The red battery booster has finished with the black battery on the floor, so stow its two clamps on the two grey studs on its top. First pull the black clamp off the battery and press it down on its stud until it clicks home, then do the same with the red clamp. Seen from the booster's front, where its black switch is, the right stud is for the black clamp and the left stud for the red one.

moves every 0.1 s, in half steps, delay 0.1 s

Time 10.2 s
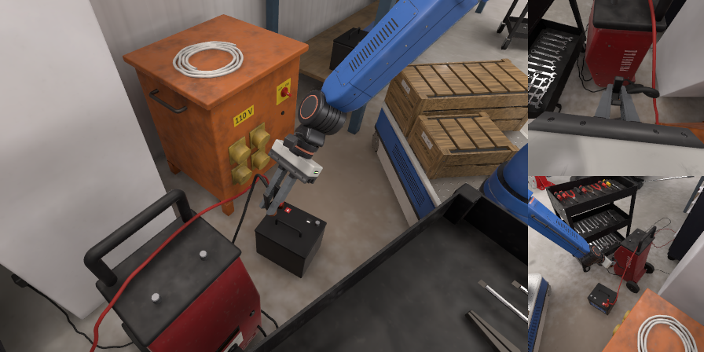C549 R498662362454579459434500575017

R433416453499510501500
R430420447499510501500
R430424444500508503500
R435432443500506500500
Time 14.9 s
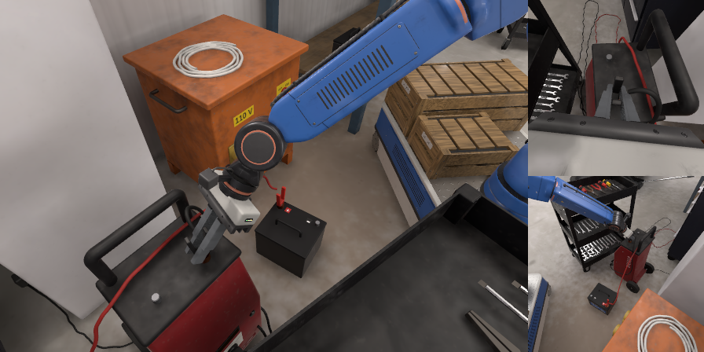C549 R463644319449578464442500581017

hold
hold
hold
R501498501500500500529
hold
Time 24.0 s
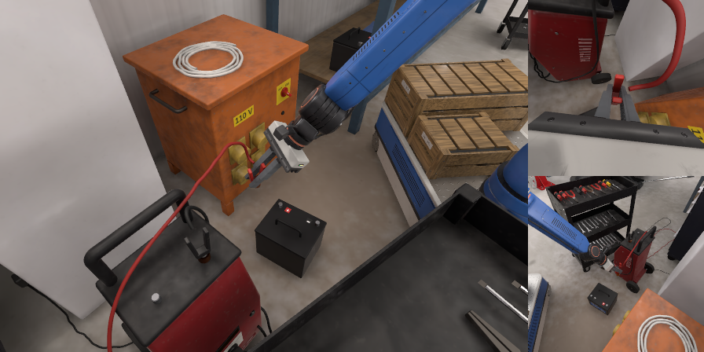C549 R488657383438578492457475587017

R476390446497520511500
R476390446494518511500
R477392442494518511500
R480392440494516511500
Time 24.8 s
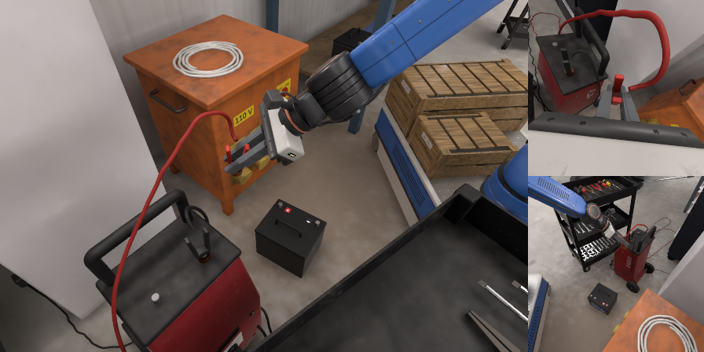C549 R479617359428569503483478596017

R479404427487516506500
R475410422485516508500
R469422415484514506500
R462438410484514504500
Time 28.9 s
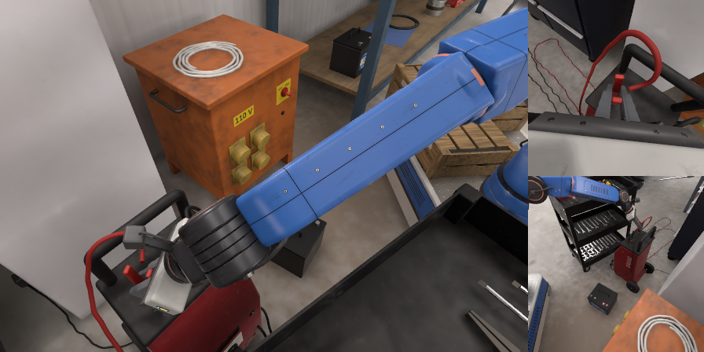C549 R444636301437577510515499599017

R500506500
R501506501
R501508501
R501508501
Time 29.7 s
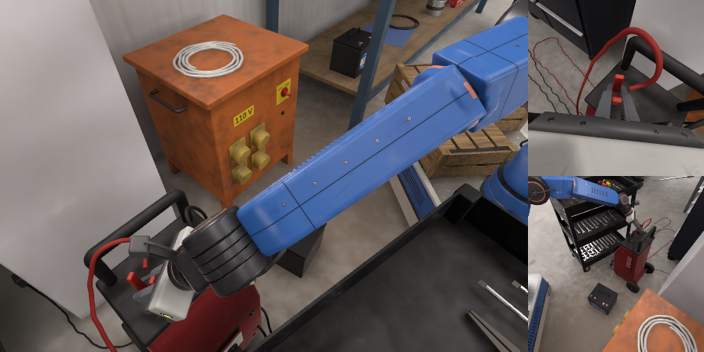C549 R444641300436576510515500599017

hold
hold
R501508501
R501518501
R501522501
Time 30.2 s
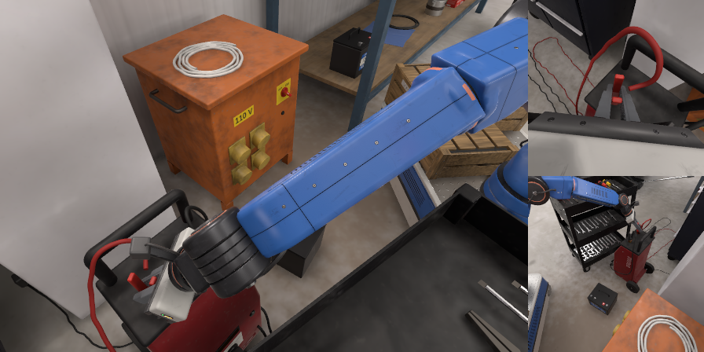C549 R444642300436576510515500599017

R501522501
hold
hold
R501504501
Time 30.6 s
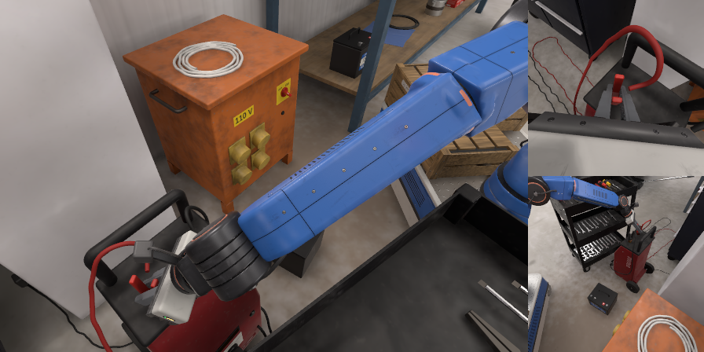C549 R444644300436576510515500599017

R501498501
R501492501
R501488501
hold
hold
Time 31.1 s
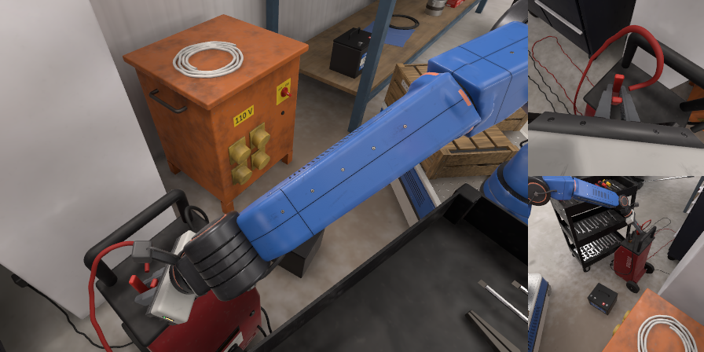C549 R444644300436576510515500599017

R501492501
R501496501500500500529
hold
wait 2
R504494502
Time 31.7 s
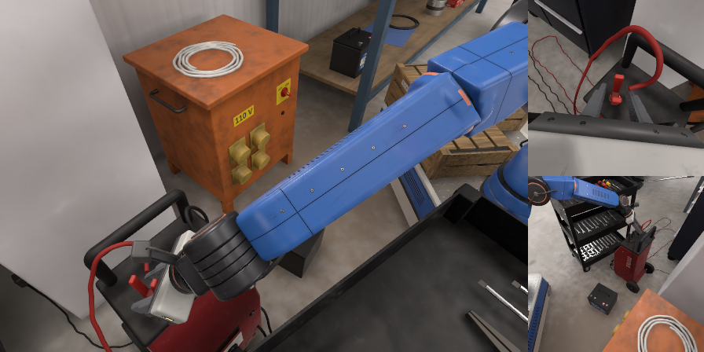C549 R444644300436576510515499599046

R516482499
R529462496
R546440494
R554426494500500500505
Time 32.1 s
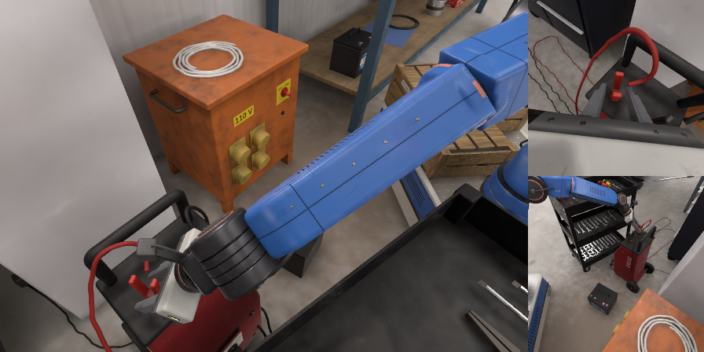C549 R447640299436576510515499599046

R551412494
R541406495499500499517
R527408497
R514416501500500500507
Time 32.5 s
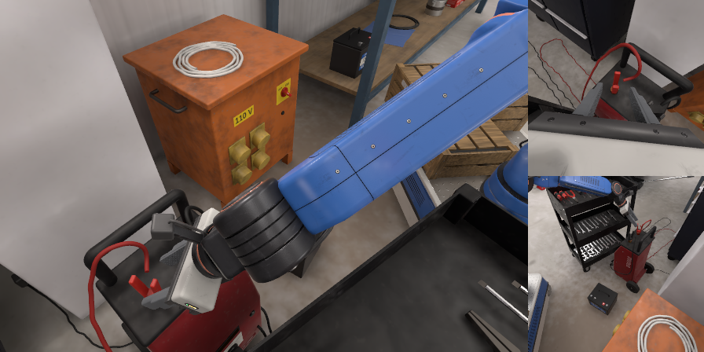C549 R456623298436576510515500599063

R506434500
R504446502
R503470500
R503484503
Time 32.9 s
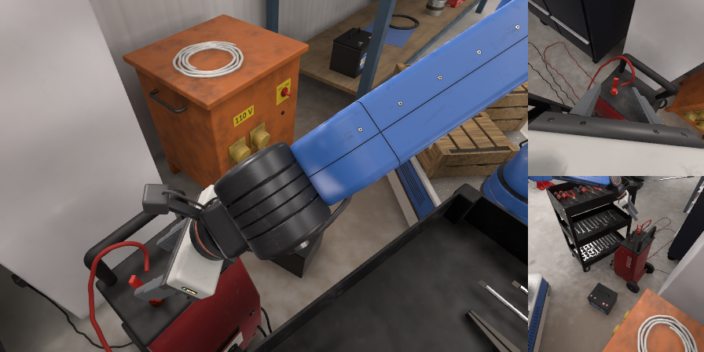C549 R458612298436576510515500599070

R501494501
hold
hold
hold
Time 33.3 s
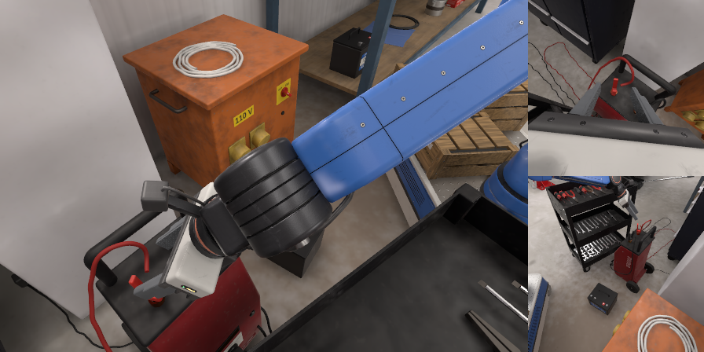C549 R458611298436576510515500599070

hold
hold
hold
hold
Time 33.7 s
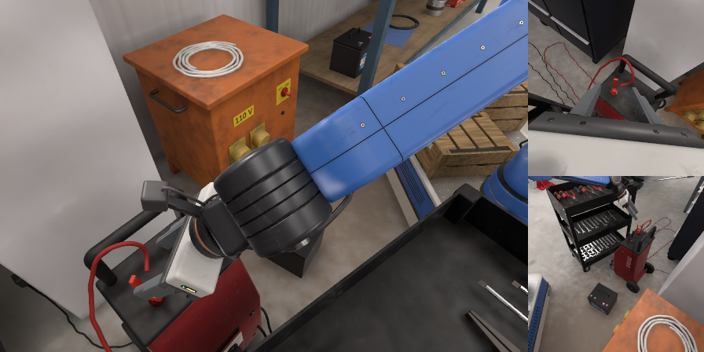C549 R458611298436576510515500599070

done
